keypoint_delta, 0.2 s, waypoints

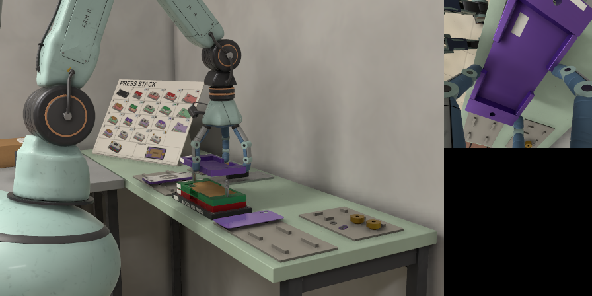R -1 265 1309, 0 100 2, 92 -1 38, 115, tips 0 -67 148, 57 30 148, -55 33 147. Base. Camera 374, 0 17 98, 100 2 0

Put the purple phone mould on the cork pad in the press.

R496503492517500500484500502t500515501i500493500m505487501 B500500500
